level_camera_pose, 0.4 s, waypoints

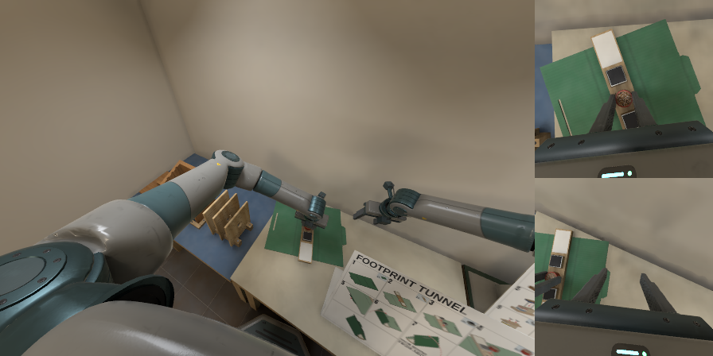R 433 694 419, 2 94 34, 97 7 -24, 76. L 197 778 437, 12 96 27, 91 1 -42, 37. Base. Camera 811, 0 72 70, 100 0 0
R608674355502594534597507476076 L549695359512596527591501458037 B500500500

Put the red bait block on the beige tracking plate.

R608674355502594534597507476040 L549696359512596527590501457060
